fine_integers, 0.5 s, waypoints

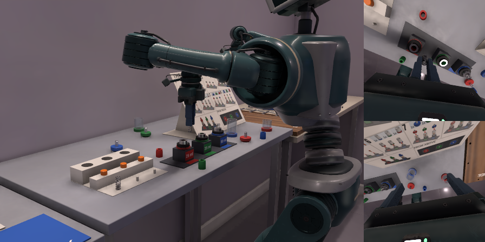R 419 -317 217, 0 0 -100, -1 -100 0, 110. L 360 104 128, 0 1 -100, 26 -97 -1, 14. Base. Camera -346 1084 406, 59 -78 -22, -80 -60 0
41900,-31731,21719,31393,-136,43,11000,35976,10373,12847,-31065,-4051,24,1366,0,0,0

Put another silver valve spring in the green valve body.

41888,-31737,21705,31401,-136,39,11000,36122,3385,12240,-31126,-4036,7,0,16,9,2
